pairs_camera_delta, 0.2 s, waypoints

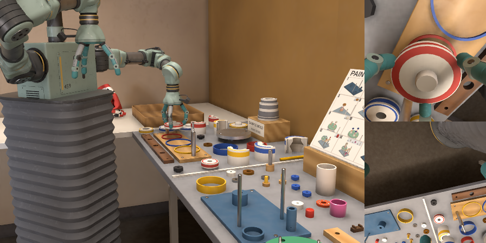R -292 -161 1265, 2 98 21, 46 -20 87, 142, tips 0 -82 147, 71 41 147, -71 41 147. L -41 7 1818, 2 98 21, -21 21 -95, 81, tips 0 50 146, 42 -24 146, -41 -24 146. Base. Camera 473, -2 -98 -21

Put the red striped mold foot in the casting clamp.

R: position x=+0 y=+0 z=+0 rotation rx=+0.0 ry=+0.0 rz=-0.1 index index_x=+0 index_y=+0 index_z=+0 | L: position x=-10 y=+11 z=+2 rotation rx=-0.1 ry=+0.4 rz=+0.3 grip=-15 thumb thumb_x=+0 thumb_y=-17 thumb_z=-3 index index_x=-22 index_y=+13 index_z=-5 middle middle_x=+21 middle_y=+12 middle_z=-5 | base forward=-1 left=+0 turn_left=+0.0
